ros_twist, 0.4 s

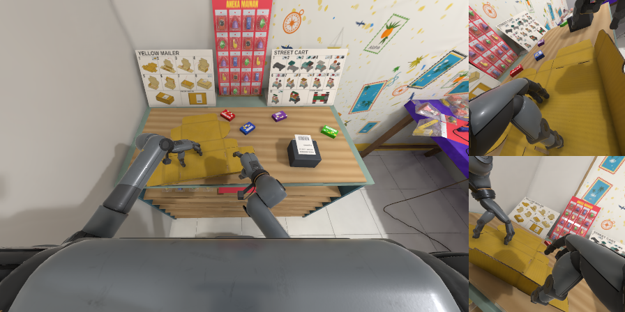R 433 -20 95, 37 31 -88, 89 17 43, 52, tips 17 0 124, 28 93 125, 6 44 75, -13 40 67. L 509 209 28, -7 -10 -99, -71 70 -2, 79, tips 17 1 124, 28 -94 125, 6 -95 124, -17 -94 121. Base. Head 0 58. Camera 113 0 677, 53 0 -85, 0 -100 0

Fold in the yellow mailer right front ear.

right_twist: {linear: {x: 0.103, y: 0.000, z: -0.069}, angular: {x: 0.03, y: 0.16, z: 0.04}}
right_gripper: {position: 0.052}
right_thumb: {thumb_x: 0.000, thumb_y: 0.000, thumb_z: 0.000}
right_index: {index_x: 0.000, index_y: 0.000, index_z: 0.000}
right_middle: {middle_x: 0.000, middle_y: 0.000, middle_z: 0.000}
right_ring: {ring_x: 0.000, ring_y: 0.000, ring_z: 0.000}
left_twist: {linear: {x: 0.000, y: 0.000, z: 0.000}, angular: {x: 0.00, y: 0.00, z: 0.00}}
left_gripper: {position: 0.077}
left_thumb: {thumb_x: 0.000, thumb_y: -0.009, thumb_z: 0.000}
left_index: {index_x: -0.001, index_y: 0.007, index_z: 0.000}
left_middle: {middle_x: 0.000, middle_y: 0.034, middle_z: 0.001}
left_ring: {ring_x: 0.000, ring_y: 0.000, ring_z: 0.000}
cmd_vel: {linear: {x: 0.000, y: 0.000}, angular: {z: 0.000}}
head: {pan: 0.00, tilt: 0.00}
